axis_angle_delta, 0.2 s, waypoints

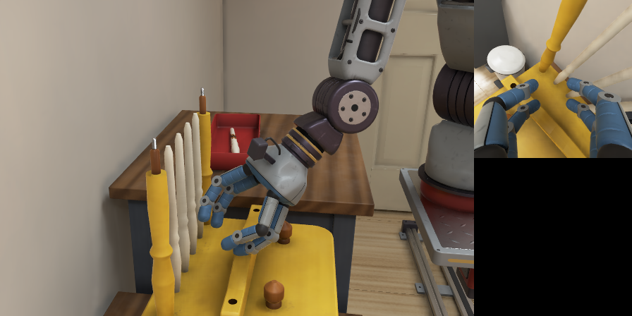R 731 295 835, 65 29 -71, 67 -66 34, 42, tips 18 -29 146, 18 29 147, -18 29 147, -18 -29 147. Base. Camera 619 913 1191, 14 -92 -36, -99 -15 0

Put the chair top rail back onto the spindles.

position: -0.6 -0.7 -0.1; rotation: -0.49 0.58 0.65 10.0; gripper: 4.2; thumb: 0.0 0.0 0.0; index: 0.0 0.0 0.0; middle: 0.0 0.0 0.0; ring: 0.0 0.0 0.0
base: 0.0 0.1 0.0
